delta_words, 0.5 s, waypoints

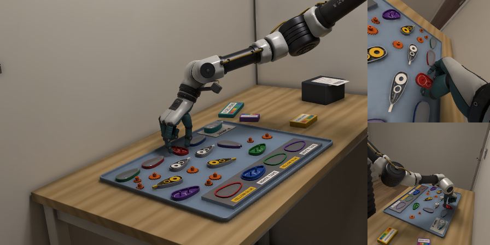R -55 519 1364, 0 100 0, -78 0 -63, 29, tips 15 16 124, 15 77 125, 6 43 74, -10 40 66, -21 39 60. Base. Camera 546, -2 31 95, 100 8 0

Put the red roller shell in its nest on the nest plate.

R right 1 down 9 away 1 ccw 1 close 21t500507500i500493500m500500500r500500500l501500500 B500500500
